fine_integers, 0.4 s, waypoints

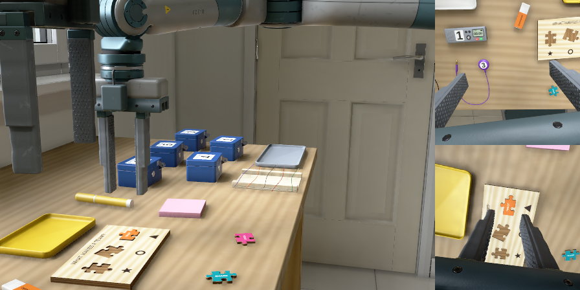R 717 -111 92, 0 0 -100, -100 7 0, 40. L 711 130 206, 0 0 -100, 0 -100 0, 128. Camera 490 615 314, 11 -97 -21, -99 -12 0
71668,-11063,9177,-21439,22932,-17,3996,71100,12989,20642,-31409,-10,31,12800

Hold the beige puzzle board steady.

71664,-11094,10971,-21452,22953,-12,3996,71106,12985,20626,-31408,-11,19,12800
